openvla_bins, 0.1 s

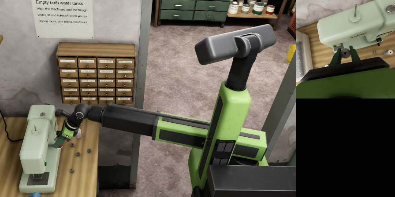R -444 215 1579, -59 62 52, -1 -64 76, 31. Camera 1470, 8 -76 -64

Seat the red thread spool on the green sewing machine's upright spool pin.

128 122 123 128 128 128 0
